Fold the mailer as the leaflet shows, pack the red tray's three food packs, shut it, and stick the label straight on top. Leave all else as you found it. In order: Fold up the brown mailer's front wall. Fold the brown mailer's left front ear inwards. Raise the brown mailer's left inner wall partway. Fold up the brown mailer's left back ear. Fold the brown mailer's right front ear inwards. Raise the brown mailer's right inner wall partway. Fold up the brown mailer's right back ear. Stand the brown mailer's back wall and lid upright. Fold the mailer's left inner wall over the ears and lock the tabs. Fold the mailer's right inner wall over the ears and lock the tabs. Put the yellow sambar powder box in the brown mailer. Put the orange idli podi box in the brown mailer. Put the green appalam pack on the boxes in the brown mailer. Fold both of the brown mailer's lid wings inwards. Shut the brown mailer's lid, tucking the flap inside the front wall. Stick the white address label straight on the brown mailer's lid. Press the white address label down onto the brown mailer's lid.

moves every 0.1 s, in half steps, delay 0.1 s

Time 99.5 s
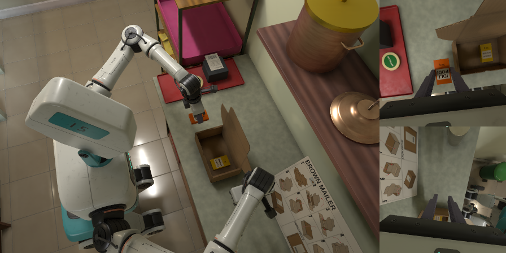C563 R557754305500600500405500470034e513693244 L520773400516599506531500405049e453705450

L559500411
L559502414
L556510417e561500425
L541540437e546512444
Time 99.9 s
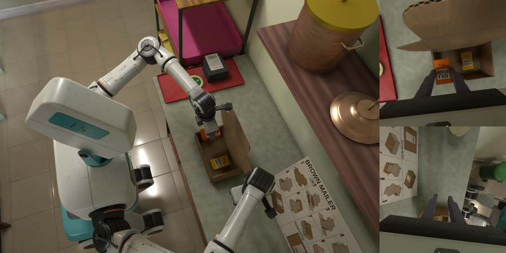C563 R557754305500600500405500470034e513692244 L533773381516599505531500405049e470704435

L527574462
L513598487
L504598499
L500568500
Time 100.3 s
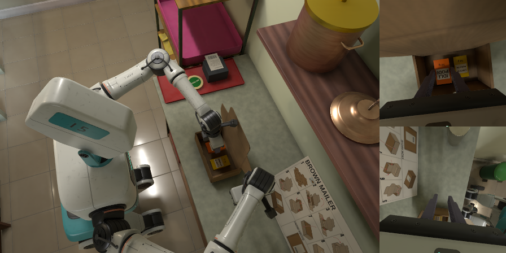C563 R557754305500600500405500470034e513693244 L538790373516599505531500405049e478710426

L500532500
hold
L499502501
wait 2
L499502501500500500509
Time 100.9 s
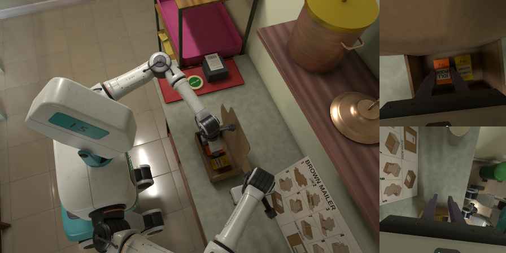C563 R557754305500600500405500470034e513693244 L538797373517598505530500405049e479715426

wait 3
L500500500
hold
hold
L500454500
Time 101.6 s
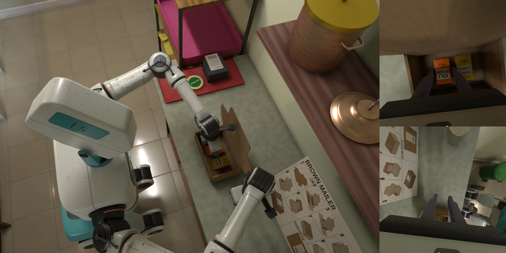C563 R557754305500600500405500470034e513693244 L538797373517598505531500405058e479715426

L499410501
L494394511
L490408527
L481442558e463470539
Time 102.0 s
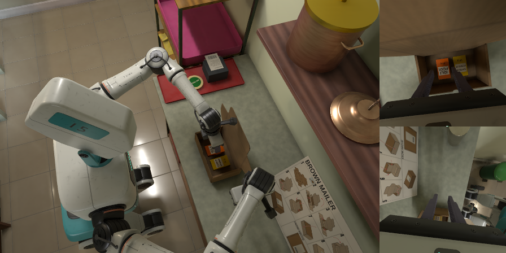C563 R557754305500600500405500470034e513693244 L537784373517598505530500405058e477708427

L471476585500500503540e450488560
L467496600499500504540e443502567
L467504603499500507540
L468508602499500507537
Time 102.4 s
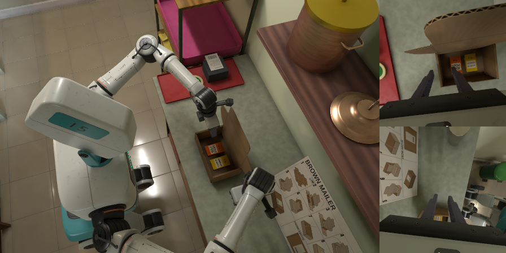C563 R557754305500600500405500470034e513693244 L532774390516599504530499405066e466705439

L470512600499500507500
L474516602499500507500
L478520603499500507500
L481522603499500507500e455514531
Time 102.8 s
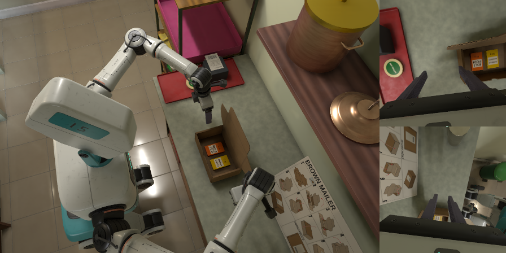C563 R557754305500600500405500470034e513693244 L525776413511599503530499405103e454709451

L481524600500500506500
L482522602500500506500
L481524603499498507500
L481524603500498506500
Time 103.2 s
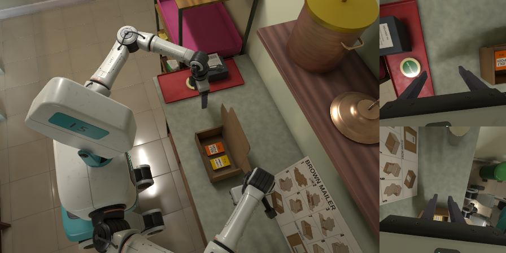C563 R557754305500600500405500470034e513692244 L521781435506600501530499405103e445713457

L481524600500500506500
L484520592500500506500
L485518579500500506500
L490514558
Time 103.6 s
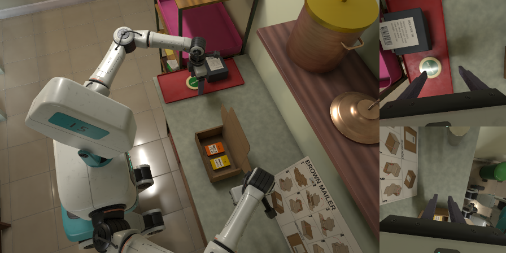C563 R557754305500600500405500470034e513692244 L517786456502600500530499405103e441717459

L494510540
L497504523
hold
L500500500500500500500
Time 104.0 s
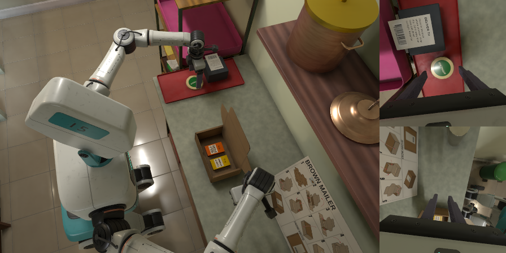C563 R557754305500600500405500470034e513692244 L515788466500600499530499405103e440718460

hold
L501504499
L501524501e504498499
L500544503e503508500
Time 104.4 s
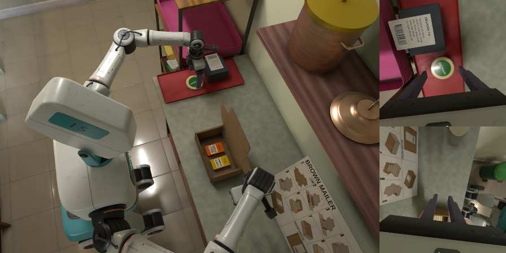C563 R557754305500600500405500470034e513692244 L515789466500600499530499405103e440719460

L500548503
L499540501
L500522500
hold
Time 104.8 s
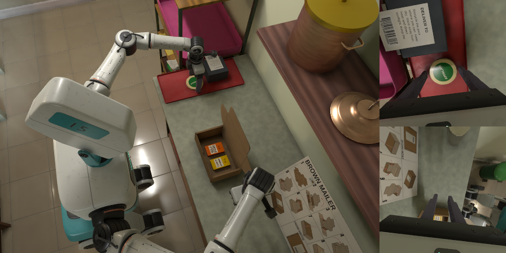C563 R557754305500600500405500470034e513692244 L515798466500600499530499405103e441721460

hold
L500500500500500500497
hold
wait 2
L500498500500500500497
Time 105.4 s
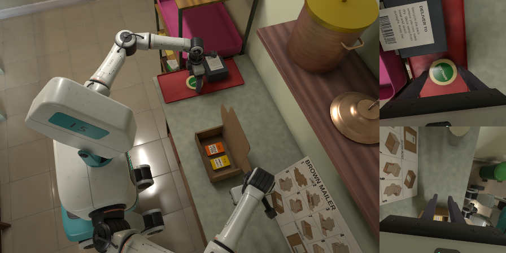C563 R557754305500600500405500470034e513692244 L515799466500600499530499405100e441721460

hold
L500500500500500500497
hold
L500500500500500500497
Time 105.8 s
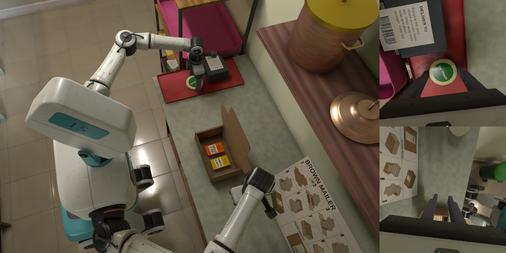C563 R557754305500600500405500470034e513692244 L515799466500600499530499405094e441721460

hold
L500500500500500500497
hold
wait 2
L500476500
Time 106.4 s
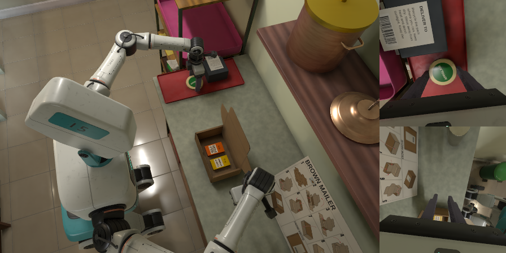C563 R557754305500600500405500470034e513692244 L515799466500600499530499405089e441721460

L501446499
L501418493
L503408480
L509430446
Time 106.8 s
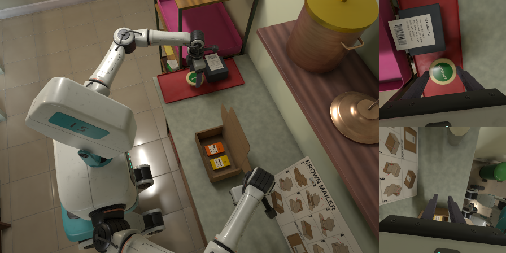C563 R557754305500600500405500470034e513692244 L515786465500600500530499405089e440718459

L516460414
L521482398e527478485
L519490394
L519494394
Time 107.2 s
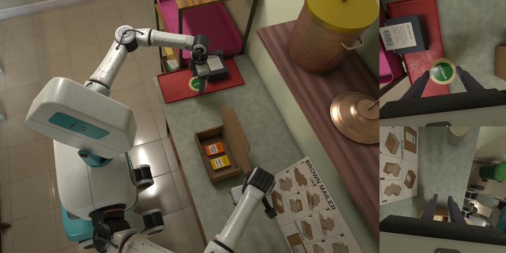C563 R557754305500600500405500470034e513692244 L519778447500600500530500405089e443713457

L521494393
L521494393
L521492393
L519492394e550484462
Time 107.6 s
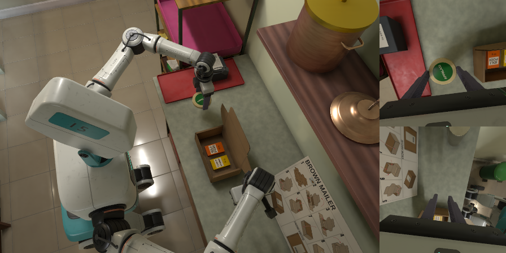C563 R557754305500600500405500470034e513692244 L523776424500600500530500405089e452710452

L522494394e550480457
L528496397
L532498398
L535500398
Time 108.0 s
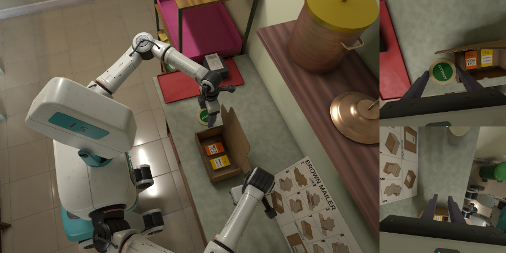C563 R557754305500600500405500470034e513692244 L529775401500600500530500405089e464707443

L536498397
L535498396
L533504400
L530524411
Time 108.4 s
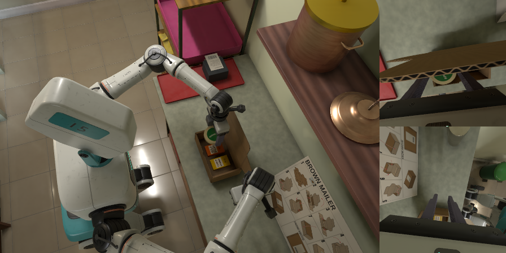C563 R557754305500600500405500470034e513692244 L536775378500600500530500405089e476707427

L526548427
L514576458e521532468
L506590486e513538490
L500568500e506532503
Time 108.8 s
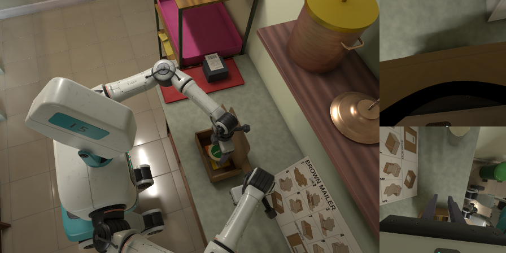C563 R557754305500600500405500470034e513692244 L541788365500600500530500405089e484712415

L500534503e503518503
L501510501e500500500
L501506501500498500500
hold
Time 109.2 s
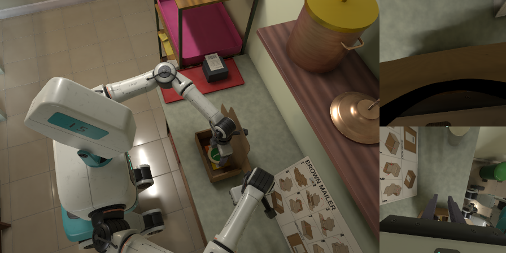C563 R556754305500600500405500470034e513692244 L541794365500600500530500405089e485716415

hold
L499508501500500500508
hold
hold
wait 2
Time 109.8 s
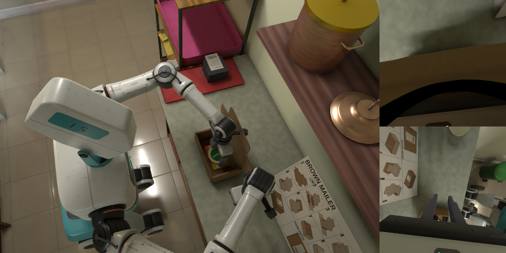C563 R557754305500600500405500470034e513693244 L541794365500600500531500405089e485715414

L501500501
hold
hold
hold
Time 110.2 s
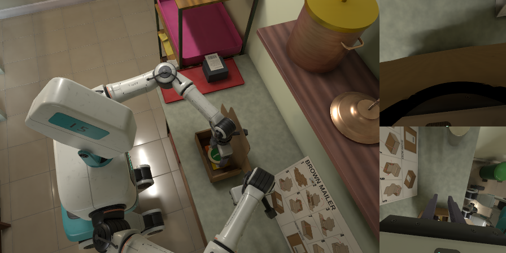C563 R557754305500600500405500470034e513693244 L541795365500600500531500405097e485716414

L496458501
L490418504500500500460
L486402511500500500460
R500496506 L483406520500496500460
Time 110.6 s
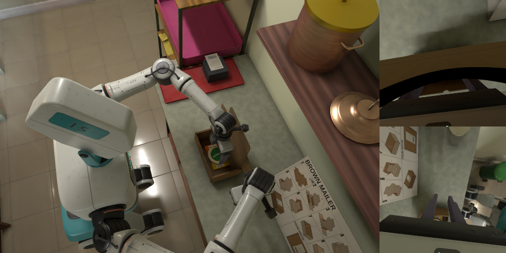C563 R557754305500600500405500470034e513693244 L539784366500600499531499405097e483712416

R503476528500500497500e500482523 L480412534500478500500
R504452552501500493500e500468542 L476418546499456499460
R504438564503500492500 L474420554497432497476
R505438565503500492500 L476422555497416497500
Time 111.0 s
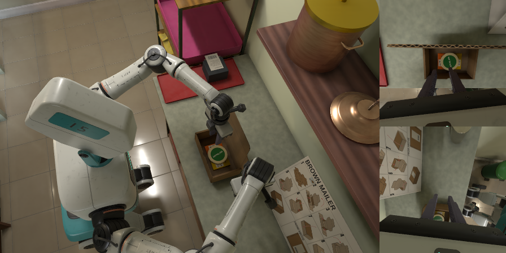C563 R557749310502600501405502470034e513689249 L535767373502600499546499411038e477701422

R507440564501498493500 L484428561499410499500
R507440567503498492500 L497438568499410499500
R507446569503500492500 L515450578499410496500
R508456574503500492500 L532462578499410496500e483478503
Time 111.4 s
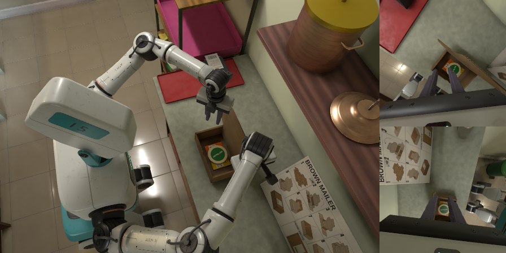C563 R558736325508600502405508469034e512683262 L532751386505600499591495458034e468693430

R509476581503498492500 L548478565499410496500
R512494584503498492500 L556490546499416496500
R514504576503500492500 L549498527500448497500
R512508567504500493500 L537502514501482499500
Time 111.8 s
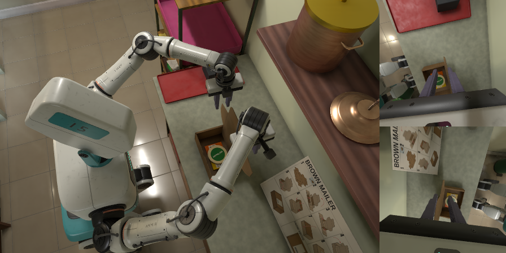C563 R560730344514599504406515469034e512682278 L543745401507600502596493528034e468691428

R510508550 L520502506
R507506535
R504504518
hold
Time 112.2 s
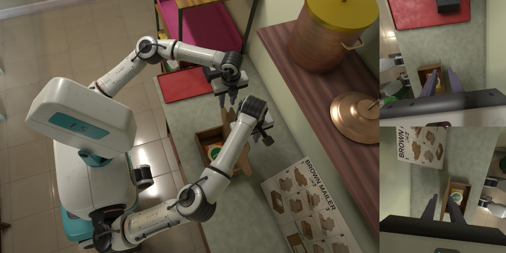C563 R562731354516598506407517469034e512684288 L546745402507600503595492531034e471692424

hold
hold
hold
R497526497e503498486 L497536497496500510500
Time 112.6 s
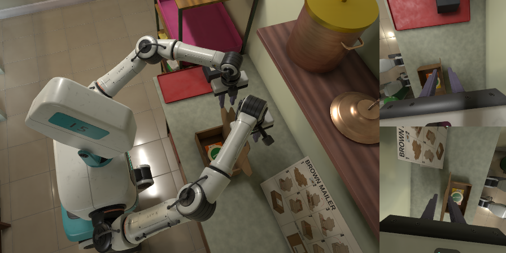C563 R562731354517598506407518469034e512684289 L546745402508600503595492531034e471692424

R494554494499500499473 L497570494494500517500
R497574494500500497500 L499566496496500513500
R497576497503500494500 L500536497497500503466
R494548497506500486500 L499514499
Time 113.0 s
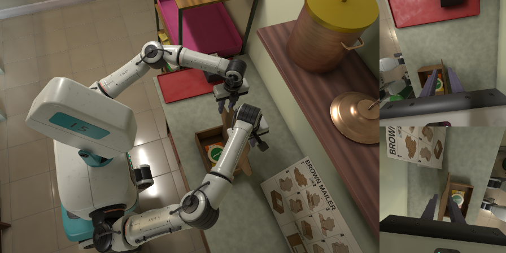C563 R562743353518598506407519469030e513685284 L546757401499600500595501531034e475697423

R496516499509500475500
R497504497513502459500
R499506499517502446500
R497508497519500439500
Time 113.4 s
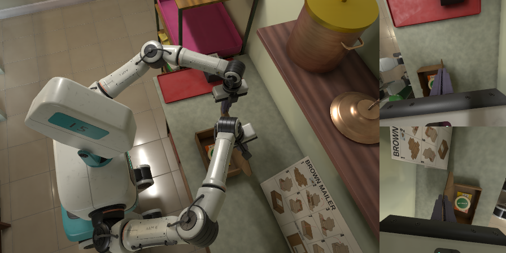C563 R561747353541590514414543472005e512682274 L546758401500600500595500531002e475698424

R496508496519500436500
R497510497519500439500
R497510497517500446500
R499508499512500466500
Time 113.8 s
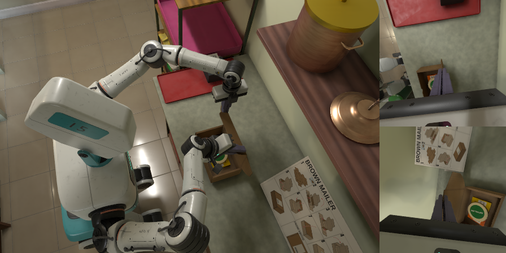C563 R559748352576560525443580481004e506675268 L546758401500600500595500531001e474698425

R500504500
R503502500501500499500
R503502500
hold
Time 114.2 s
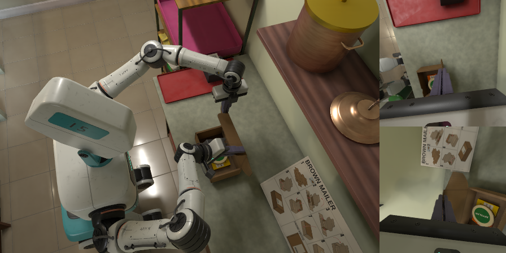C563 R559748352582551528452586485004e507675270 L546758401500600500595500531001e474698425

R503502500499500501530e494494503
R504502499491500520500
R507500496484502541500
R511500489481502555500
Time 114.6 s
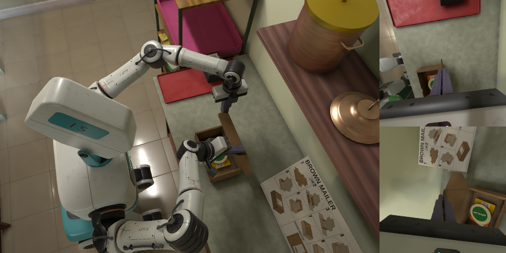C563 R559748352576560525443580481004e505674269 L546758401500600500595500531001e474698424

R516498482480500559500
R519494473481500561500
R519496462481500561500
R520504458483498556500
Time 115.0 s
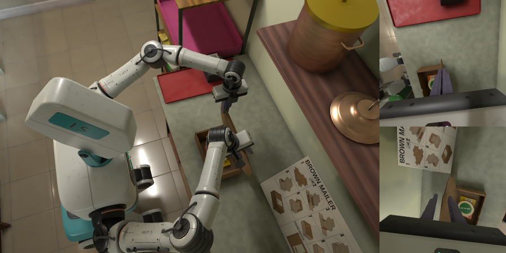C563 R563748347542590513415544473034e509677267 L546758401500600500595500531001e474698424

R519514459483498551500
R514526472484500544500
R509538486487500538500
R503542494493500524500
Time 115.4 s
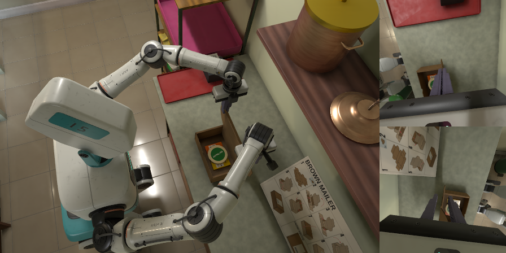C563 R566752340506600502405506469034e516688277 L546758401500600500595500531001e474698424

R501540499497500508466
R501524499
hold
hold
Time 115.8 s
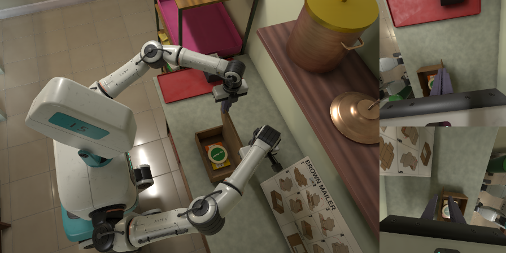C563 R566759340498600500405498468033e519695282 L546758401500600500595500531001e475698424

hold
hold
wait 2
R500500500500500500512 L500500500500500500512
hold
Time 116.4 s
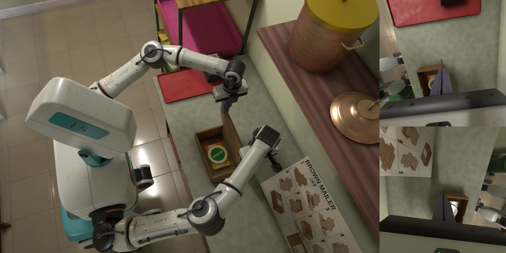C563 R566759340499600500405499468002e519695282 L546758401500600500595500531001e475698424

hold
hold
hold
hold
R501500496500500497500 L499502504501500499500
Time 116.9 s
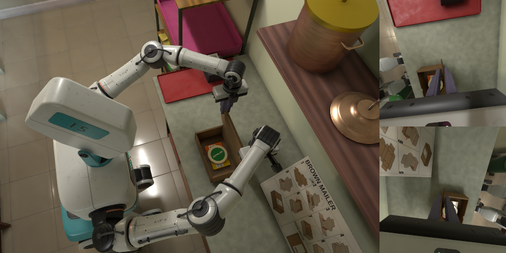C563 R566759340499600500405499468014e519695282 L546758401500600500595500531013e475698424

R506502489501500496500 L494502514503500497500
R506502486501500496486 L493502518501500496487
hold
hold
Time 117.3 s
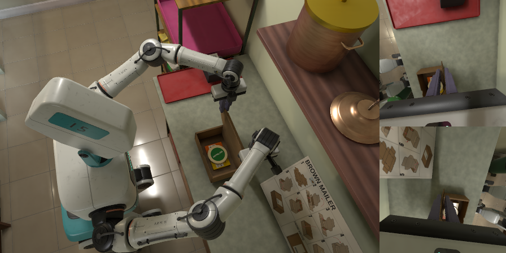C563 R567759338501600501405501468014e519694279 L545758403502600501595498531013e473698427

hold
hold
hold
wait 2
R497500500501512499500 L497500497501488499500
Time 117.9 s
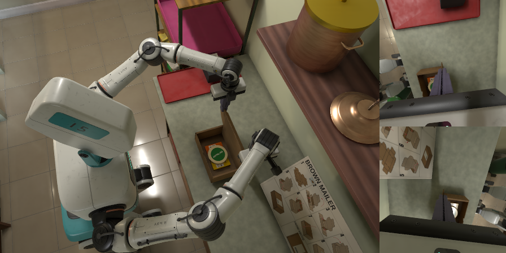C563 R567759338501600500405501468002e519694279 L545758404502600500595498531001e473698427

R489500497501536499500 L489500494500464497500
R480500497501554499500 L482500490500446497500e484482510
R476502498503562500500 L480500486499438499500e486480506
R476502501504562499500 L480502483500438497500e486482506
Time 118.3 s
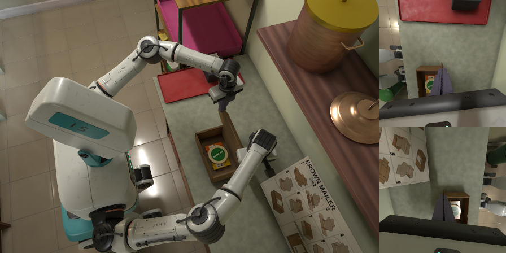C563 R565759337502600501400502490002e518692276 L542758403503600501585497552001e471696429

R476502504503562497500 L482502481499438496500e486482506
R476502507503562497500e484474493 L483502480499438496500
R474502508506562497500e483472494 L486502477499438496500
R476504510506562497500e482474496 L487502476497438494500
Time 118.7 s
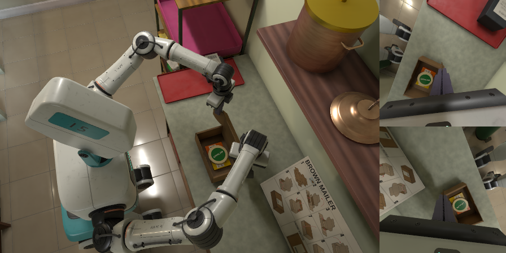C563 R560759337505600502407504536002e516687273 L539759399505600502553496585001e467692430

R476504513507562496500 L487504476497438491500
R477504514509562494500 L489504474497438491500
R479504515509560494500e492488494 L493504473497438491500
R480504517511560494500e493490496 L495504475496440490500
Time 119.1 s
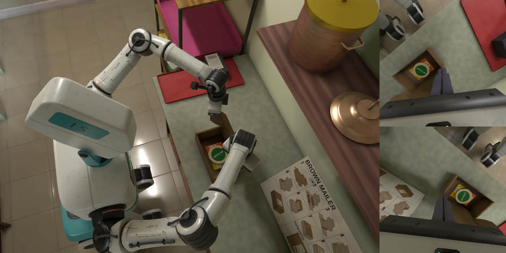C563 R554760340510599503433504574002e512681272 L536759394510599504509496600001e464688430

R481506518513560493500e487482501 L496506473494440489500
R483508514511550489500e483478497 L493508476497450483500
R482512504511526480500e485482476 L486512483503474477500
R479516496511506475500e486486463 L480516489507494473500
